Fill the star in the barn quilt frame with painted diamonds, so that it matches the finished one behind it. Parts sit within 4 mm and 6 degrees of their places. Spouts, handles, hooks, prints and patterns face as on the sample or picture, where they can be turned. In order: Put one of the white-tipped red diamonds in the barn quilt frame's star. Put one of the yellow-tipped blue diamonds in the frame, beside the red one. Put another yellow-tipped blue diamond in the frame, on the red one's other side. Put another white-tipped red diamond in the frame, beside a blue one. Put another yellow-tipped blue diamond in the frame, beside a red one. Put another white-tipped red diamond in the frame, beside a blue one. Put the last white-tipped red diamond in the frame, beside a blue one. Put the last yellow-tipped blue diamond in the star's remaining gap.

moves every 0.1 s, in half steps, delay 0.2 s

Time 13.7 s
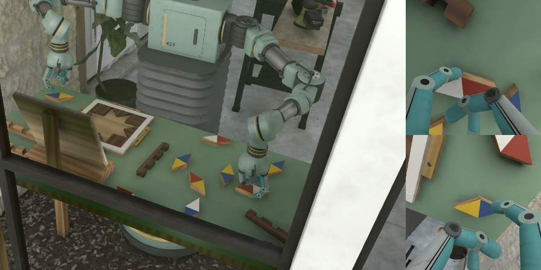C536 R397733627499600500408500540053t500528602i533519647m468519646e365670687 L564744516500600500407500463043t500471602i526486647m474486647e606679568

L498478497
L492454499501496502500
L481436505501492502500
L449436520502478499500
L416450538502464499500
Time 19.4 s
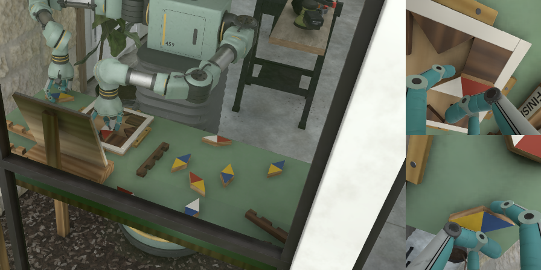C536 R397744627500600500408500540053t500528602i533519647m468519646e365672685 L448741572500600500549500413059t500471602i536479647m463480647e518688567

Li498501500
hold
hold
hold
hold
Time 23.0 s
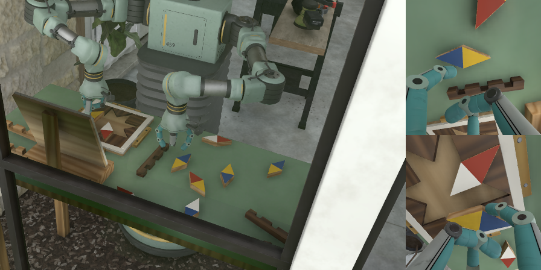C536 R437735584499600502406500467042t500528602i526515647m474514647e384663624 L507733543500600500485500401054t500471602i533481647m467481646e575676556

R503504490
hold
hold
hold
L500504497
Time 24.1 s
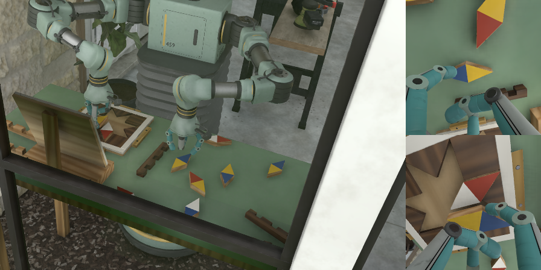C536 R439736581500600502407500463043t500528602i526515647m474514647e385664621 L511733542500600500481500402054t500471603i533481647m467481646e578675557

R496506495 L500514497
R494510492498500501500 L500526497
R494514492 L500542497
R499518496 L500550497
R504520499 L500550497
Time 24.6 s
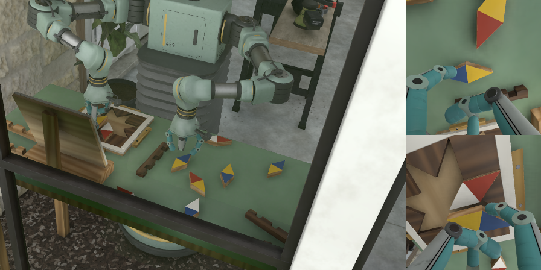C536 R438737581499600501407500463043t500528602i526515647m474514647e385664621 L511735542500600500481500402054t500471602i533481647m467481646e578677557

R507518502 L499544498
R507516502 L499534498
R503512500 L499524498
R502512499
R500512497
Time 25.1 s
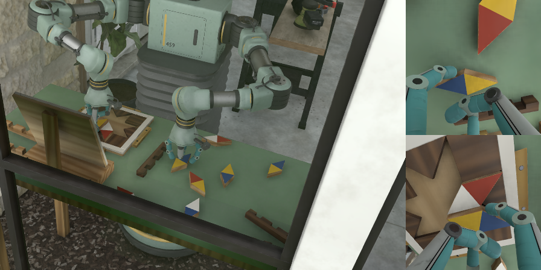C536 R439740581499600501407499463042t500528602i526515647m474514647e386666621 L511743542500600500481500402054t500471602i533481647m467481646e578682557

R499512496 L499504496
R496510495
R496506495
R496504495
hold
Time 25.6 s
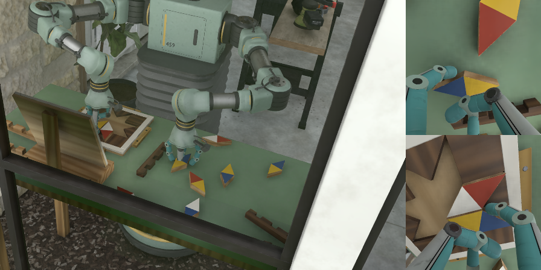C536 R439741581499600501407499463043t500528602i526515647m474514647e386667620 L511744542500600500481500402054t500471602i533481647m467481646e578682557

hold
hold
hold
hold
hold
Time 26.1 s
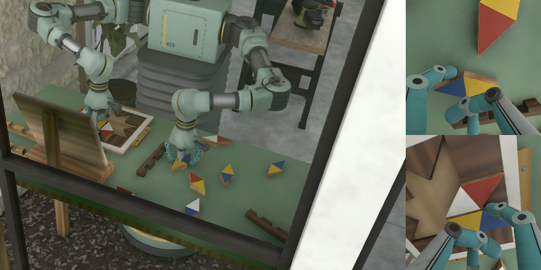C536 R439741581499600501407499463043t500528602i526514647m474514647e386667620 L511744542500600500481500402054t500471602i533481647m467481646e578682557

Ri510506500m490506500
hold
Ri510506499m489506499
Rm495503499
Ri500500499m501500500
Ri497498500m503499500
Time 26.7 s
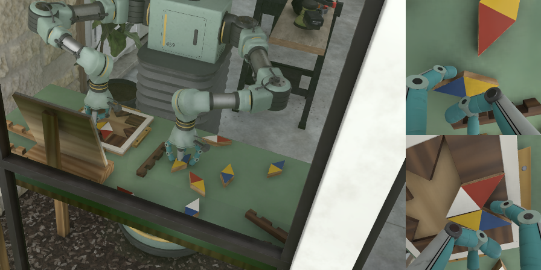C536 R439741581499600501407499463056t500528602i534520647m465519647e385667621 L511744542500600500481500402054t500471602i533481647m467481646e578682557

Rm503499500
Rm502499500
hold
hold
Li492505500m508505500
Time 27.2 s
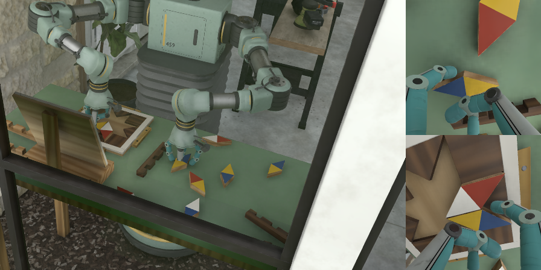C536 R439741581499600501407499463054t500528602i533519647m466519647e385667621 L511744542500600500481500402054t500471602i533481647m467481646e578682557

hold
Li493504500m507504500
Li496502500m505502500
Li494502499m507503500
Li491502498m509503499
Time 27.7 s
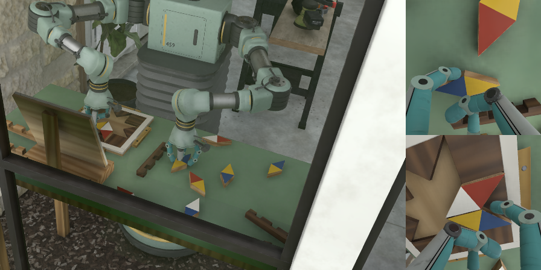C536 R439741581499600501407499463053t500528602i533519647m467519647e386667621 L511744542500600500481500402045t500471602i527485647m473485647e578682557

Li489502497m511504498
Li487502496m513503497
Li485502495m514503495
Li483502494m514501495
hold
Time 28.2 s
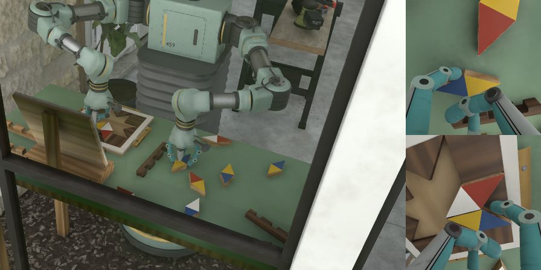C536 R439741581499600501407499463053t500528602i533519647m467519647e386667621 L511744542500600500481500402043t500471603i527486647m474487648e578682557

hold
hold
hold
R500494497 L499492498
R499486498 L499480498
R493468501500502500500 L491458502500506500500
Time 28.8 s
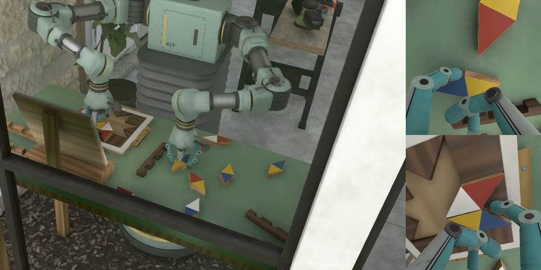C536 R439741581499600501407499463053t500528602i533519647m467519647e386667621 L511744542500600500481500402043t500471602i526486647m473486647e578682557

R480458503500506500500 L482442509500516500500
R450456514500516500500 L451442528500540500500
R416466526500526500500 L420452550500566500500
R380482538500538500500 L386474572503594500500
R357494544500544500500 L366488585503612500500e384476492
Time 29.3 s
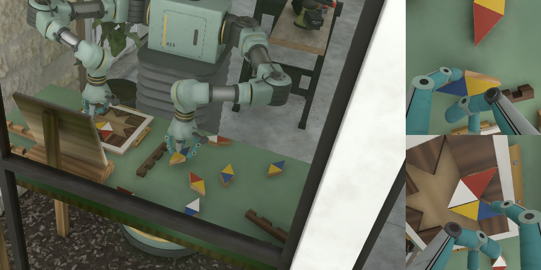C536 R435734583499600501406499467053t500528602i533519647m467519647e381662627 L507735545500600500469500405043t500471602i526486647m473486647e573675556

R345502548500548500500 L354498592503622500500e364484498
R345504548500548500500 L351502595501626502500
R356506547500546500500 L349508596501628502500
R375506542500542500500 L353512595502626503500
R411506529500530500500 L364516589502616503500
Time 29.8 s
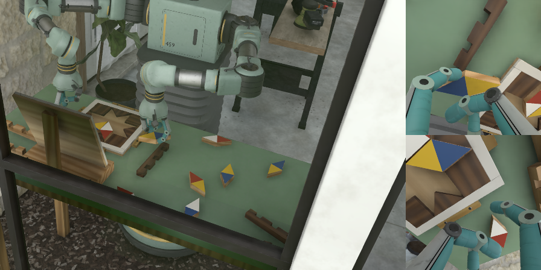C536 R405732592500600500400500498053t500528602i533519647m467519647e369663651 L479732563500600501410501456043t500471602i526486646m473486647e545671556

R444506516500518500500 L381516576501602502500
R474504505501508502500 L415514554501574502500
L448512531501548502500
L477508513
hold
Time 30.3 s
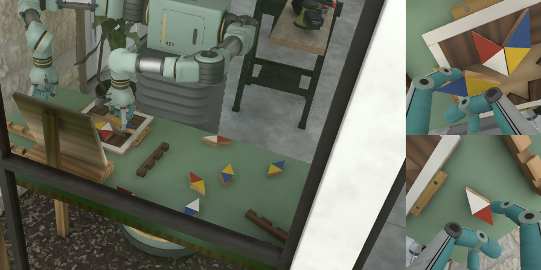C536 R390733598500600500401500515053t500528602i533519647m467519647e367665660 L456734579501600502403501524043t500471602i526486646m473486647e523669563

hold
hold
L499502498500500500500
hold
R502508496 L500506497
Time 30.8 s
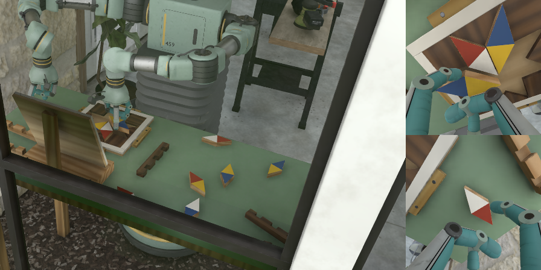C536 R390733598500600501401500515053t500528602i533519647m467519647e367665660 L453735581501600502406500533043t500471602i526486646m473486647e520669564

R502518496 L502512496500502497500
R501532494 L503518498
R501544494499500498500 L502520499
R499550496 L499518498
R500548497 L497516500
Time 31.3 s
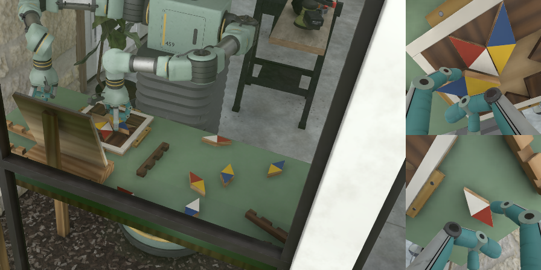C536 R390737598500600501401500515053t500528602i533519647m467519647e367666659 L453737581502600502406501534043t500471602i526486646m473486647e520670564

R500540497 L496512501
R500528497 L494512502
R502518496 L494510502
L496510501
L499510498
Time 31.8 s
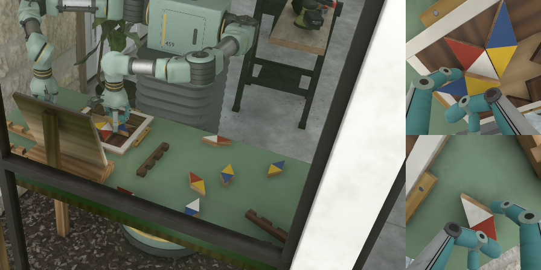C536 R390744597500600500401500515053t500528602i533519647m467519647e367669659 L452739582502600502406501534043t500471603i526486646m473486647e519672565

L500512497
R500502497 L502512496
L501510494
L501508494
L501506494
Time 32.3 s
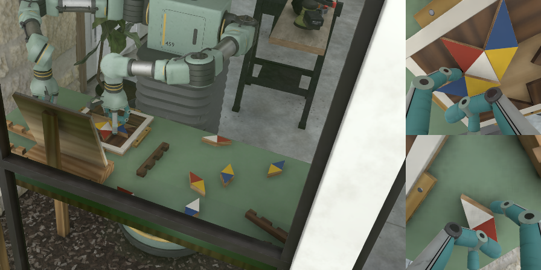C536 R390745597500600500401500515053t500528602i533519647m467519647e367670659 L452741582502600502406501534043t500471602i526486646m473486647e519673565

L502504496
hold
hold
hold
hold
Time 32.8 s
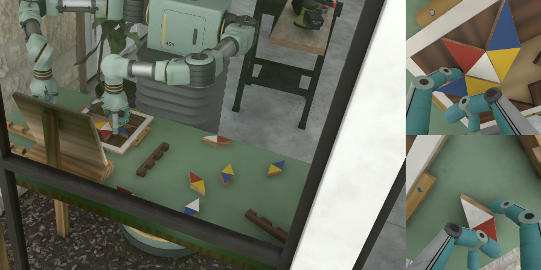C536 R390744597500600500401500515053t500528602i533519647m467519647e367670659 L452741581502600502406501534043t500471602i526486646m473486647e519673565

hold
Li510494500m492495500
Lm489494500
Li511494500m489494500
Li506497500m495497500
Li499500500m501500500
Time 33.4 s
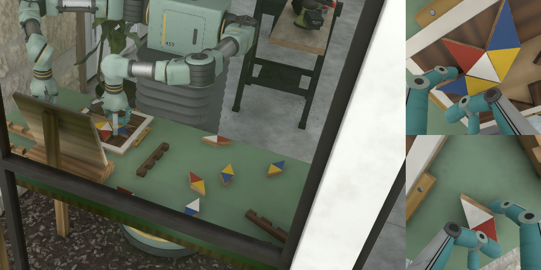C536 R390744597500600500401500515053t500528602i533519647m467519647e367670659 L452741581502600502406501534056t500471602i534481646m465481647e519673565

Lm504501499
hold
Li498501500
Lm501500500
hold
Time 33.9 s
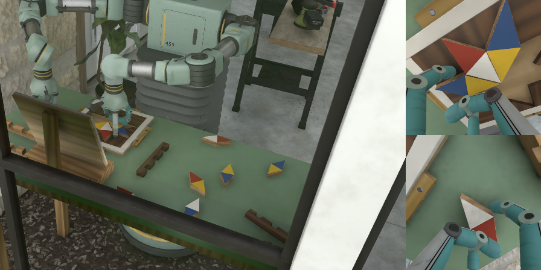C536 R390744597500600500401500515053t500528602i533519647m467519647e367670659 L452741581502600502406501534054t500471602i533481646m467481646e519673565

hold
Ri492495500m508496500
hold
Ri493496500m507496500
Ri496498500m504498500
Ri493498499m506497499
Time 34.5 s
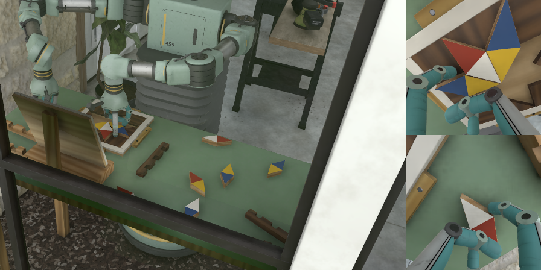C536 R390744597500600500401500515046t500528602i528516647m472516647e367670659 L452741581502600502406501534054t500471602i533481646m467481646e519673565

Ri491498498m509497498
Ri489498497m511496497
Ri488498496m513497496
Ri486499495m515498495
Ri485499495m516499495
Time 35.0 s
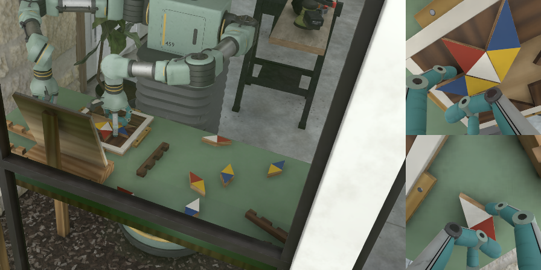C536 R390744597500600500401500515043t500528602i526514647m473513647e367670659 L452741581502600502406501534054t500471602i533481646m467481646e519673565

hold
hold
hold
hold
hold
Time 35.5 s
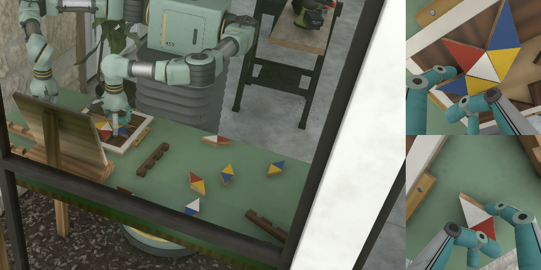C536 R390745597500600500401500515042t500528602i526514647m474514647e367670659 L452741581502600502406501534054t500471602i533481646m467481646e519673565

R502502496
hold
hold
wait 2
R500492497 L500496497
R502480499501502502500 L502486496
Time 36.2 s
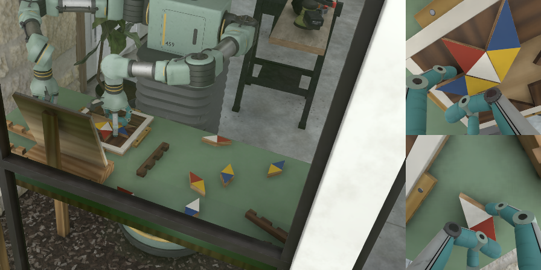C536 R390744597500600500401500515042t500528602i526514647m474514647e367670658 L452741581502600502406501534054t500471602i533481646m467481646e519673565

R508458497500506500500 L509468495500498500500
R516444495500516500500 L522456493500494500500
R539442492500540500500 L555456482500482500500
R564456491501568502500 L590464472500470500500
R590474485501594502500 L627480461500456500500e626490457
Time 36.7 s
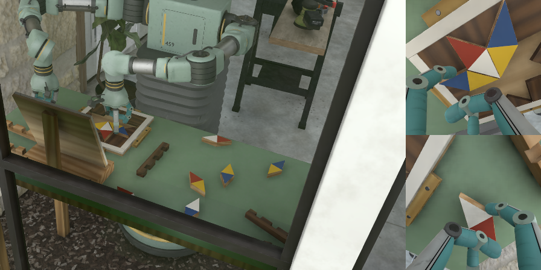C536 R391739597500600500402500518042t500528602i526514647m474514647e367667659 L453737581502600502406501533054t500471603i533481646m467481646e520670564

R604490484500612500500 L651492455500450500500e650500458
R612500483498622501500 L662500454500446500500e662506467
R614502484498626501500 L665502454500444500500e666506479
R617504484500628500500 L668502455500442500500e675504492
R619502483499630498500 L669502453499442498500e677504506
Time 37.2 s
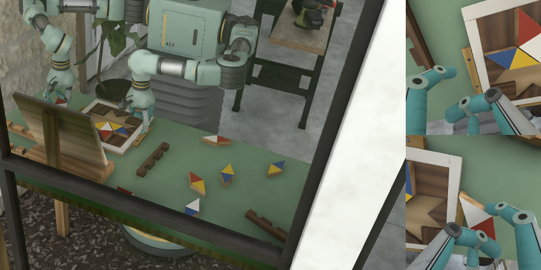C536 R410733595499600500437500578042t500528602i526514647m474514647e370668647 L481732573501600502400500502054t500471602i533481646m467481646e552669555

R619506483499632498500 L674504452499442498500
R622504483500632500500 L674502452499442498500
R622506483500632500500 L673502451500442500500
R622512483500632500500 L674504452500442500500
R612516483500624500500 L674504452500442500500
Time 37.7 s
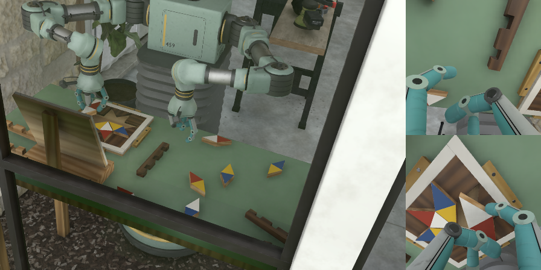C536 R434733592499600500523500597042t500528602i526514647m474514647e380675629 L516732564500600501408500461054t500471602i533481646m467481646e589670559

R600518485500612500500 L674502452499442498500
R574516490499584498500 L671502452500442497500
R548514493499556498500 L671502452500442497500
R522510495 L671504452499440498500
R508506497500512500500 L669504453499442498500
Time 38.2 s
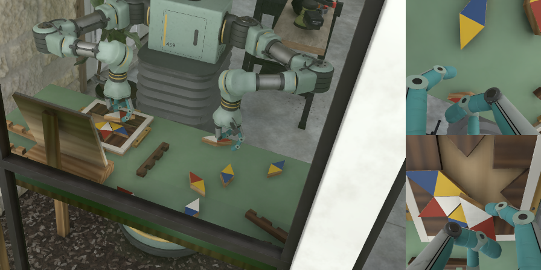C536 R454735589498600500583501556042t500528602i526514647m474514647e391684615 L548732555499600500428500430054t500471603i533481646m467481646e614671572

L658506455499444498500
L642506460499452498500
L606506470500464497500
L570506478500476497500
L533504487
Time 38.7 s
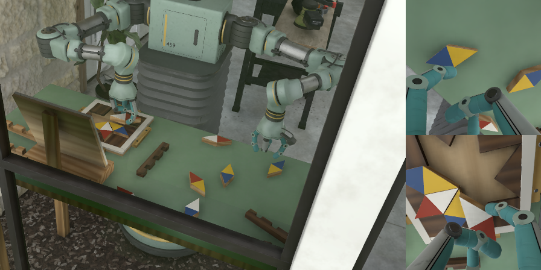C536 R458736589498600500589501545042t500528602i526514647m474514647e393686613 L582732546499600500461500408054t500471602i533481646m467481646e633672590

hold
hold
L499502498
hold
hold
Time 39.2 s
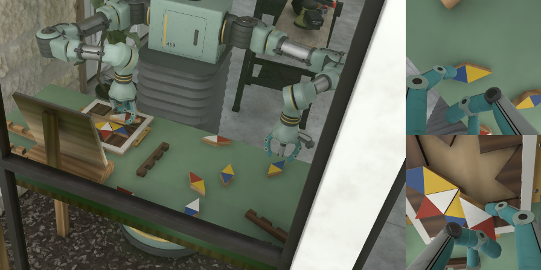C536 R457736589499600500589501546042t500528602i526514647m474514647e393686613 L591733543500600500471500404054t500471602i533481646m467481646e635672594

hold
hold
R496504498 L494500499
hold
hold
R496504498
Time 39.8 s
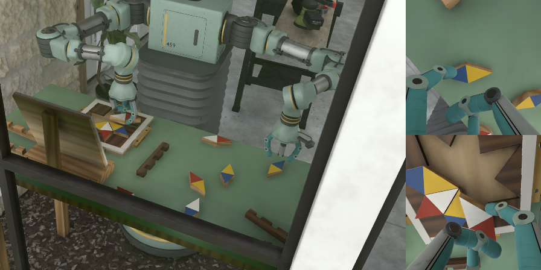C536 R457736589498600500589501546042t500528602i526514647m474514647e393686614 L591733544500600500471500404054t500471602i533481646m467481646e635672594

hold
hold
hold
R499506498501500494500 L499514498
R498510497501500492500 L499526498
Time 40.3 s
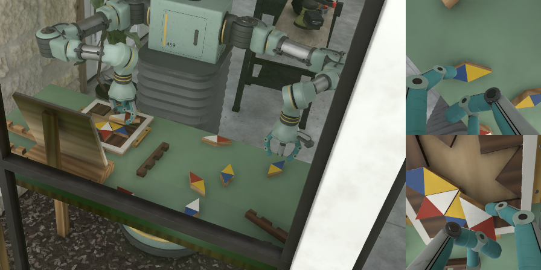C536 R457736589498600500589501546042t500528602i526514647m474514647e393686614 L591733544500600500471500404054t500471602i533481646m467481646e635672594

R498514497 L500542500501498502500
R496518495 L500550500
R493520498 L500552500
R490520497 L500546497
R492516499 L498534497
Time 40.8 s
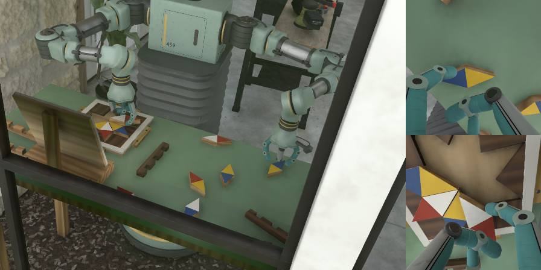C536 R457739589502600501589498546042t500528602i526514647m474514647e392688615 L591740544500600501472500404054t500471603i533481646m467481646e635674594

R493514498 L498522497
R498512497 L498512497
R500512497
L499504498
R502506499
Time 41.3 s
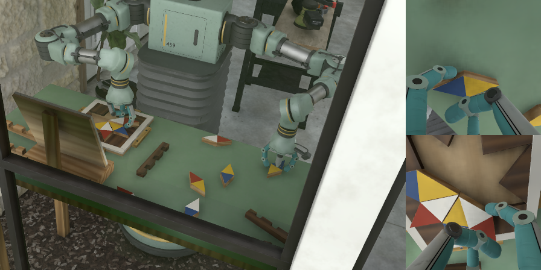C536 R456741589502600501589498546042t500528602i526514647m474514647e391690616 L591744544500600500472500404054t500471602i533481646m467481646e635675593

hold
hold
hold
Ri510506500m490506500
hold
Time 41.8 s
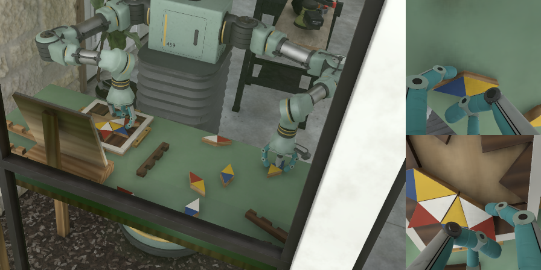C536 R457741589502600501589498546042t500528602i526514647m474514647e392690616 L591744544500600500472500404054t500471602i533481646m467481646e635675594

Ri510506499m490506499
hold
Ri499500500m500501500
R498504497m503499500
Ri497498501
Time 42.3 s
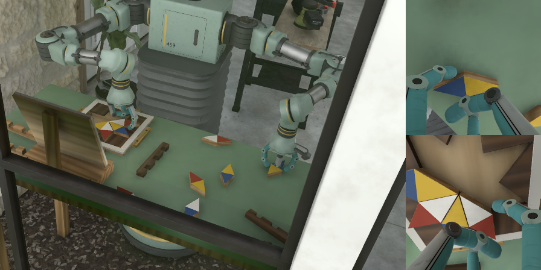C536 R457741589502600501589498546058t500528602i536520646m464520646e392690616 L591744544500600500472500404054t500471603i533481646m467481646e635675594

Ri498499500
hold
Ri499500500
hold
hold
hold
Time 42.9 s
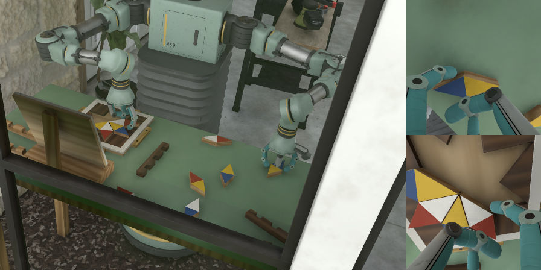C536 R457741589502600501589498546054t500528602i533519647m467519646e392690616 L591744544500600500472500404054t500471603i533481646m467481646e635675594

hold
Li492505500m508505500
hold
Lm507504500
Li496502500m505502500
Li494502499m507502499
